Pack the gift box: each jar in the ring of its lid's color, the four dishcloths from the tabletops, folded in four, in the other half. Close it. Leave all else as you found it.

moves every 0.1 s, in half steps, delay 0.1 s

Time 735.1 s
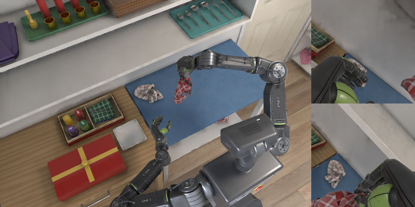C557 R523745452496600505435493576000t515537625i522550626m504549625r487547622l473549610e617715427 L499798416551523583585500448035t515478624i521428626m504428626r487428622l473426610e451792304

R502498500502530500500 L516490504502494499500
R502498500500530500500 L518490504502494500500
R500498502500530500500 L518490504502496500500
R499498504500530500500 L517490506502496499500
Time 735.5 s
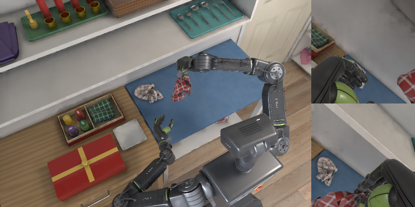C557 R523745452496600506454493589000t515537625i522550626m504549625r487547622l473549610e613712423 L502797418547522586588500452035t515478624i521428626m504428626r487428622l473426610e452797309

R500498502500530500500 L515490506502494499500
R501498502500530500500e472488479 L516490504502494499500
R501498502500530500500 L518490504502494500500
R502498500500530500500 L518490504502494500500
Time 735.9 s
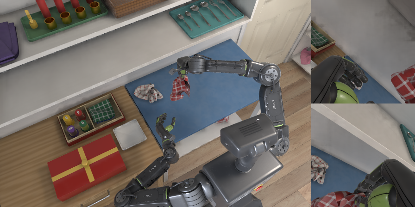C557 R522745453498600507475493597000t515537625i522550626m504549625r487547622l473549610e607709420 L505795419544520588589500455035t515478624i521428626m504428626r487428622l473426610e454801314

R500498502500528500500 L517490506502494499500
R500498502502528500500 L517492506502494499500
R501500502500530500500 L518492504502494499500
R501498502500530500500 L516492504502494499500
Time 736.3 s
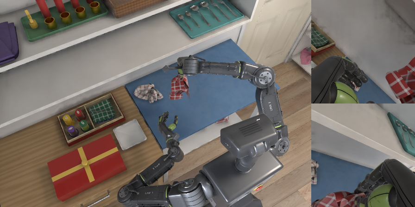C557 R521745454499600507493493600000t515537625i522550626m504549625r487547622l473549610e600709416 L507794420540518590591500459035t515478624i521428626m504428626r487428622l473426610e456805320

R500498502500528500500 L516490504
R500498502500528500500 L517490506502496500500
R501498502500530500500 L517490506502494500500
R501498502500530500500 L517492506502492499500
